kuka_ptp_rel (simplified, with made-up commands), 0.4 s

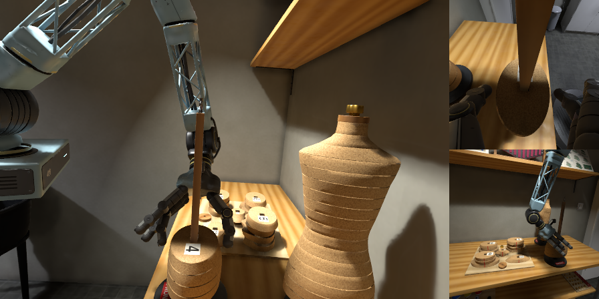R joints 20 39 14 127 -69 58 -105, 488 -245 148, -25 -66 -71, -93 36 0, 126, tips 0 -78 176, 30 117 163, 0 72 178, -30 115 164. Torso joints 529. Camera 329 -734 449, 40 90 -17, 92 -40 7

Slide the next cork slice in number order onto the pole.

PTP_REL {A1 -3.66, A2 -2.43, A3 3.46, A4 -2.77, A5 7.46, A6 5.09, A7 -2.95}
GRIP(121.3)
SET_thumb({thumb_x 0.0, thumb_y 4.1, thumb_z 0.5})
SET_index({index_x 0.0, index_y 3.9, index_z -4.0})
SET_middle({middle_x 0.0, middle_y -2.1, middle_z 0.1})
SET_ring({ring_x 0.0, ring_y 4.4, ring_z -3.0})
